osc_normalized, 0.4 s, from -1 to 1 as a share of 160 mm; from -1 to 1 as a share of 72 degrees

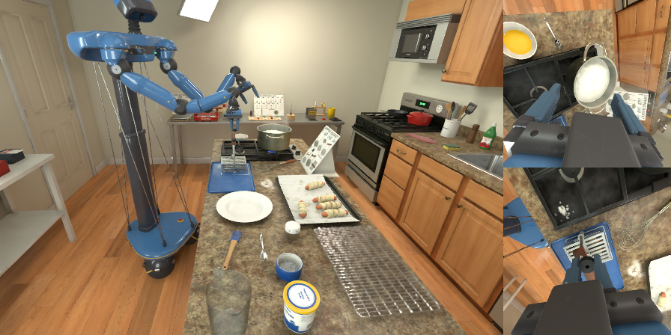R 614 99 1156, 4 1 -100, 97 24 4, 26. L 607 439 1292, 49 21 -85, 87 -3 50, 94. Base. Camera 1213 -1338 1601, -29 86 -42, 94 33 2

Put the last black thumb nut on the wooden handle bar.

[-0.103, 0.079, -0.032, -0.011, 0.027, 0.106, 0.68, 0.000, 0.000, 0.000, 0.000, 0.000, 0.000, -1.00, 0.000, 0.000, 0.000]
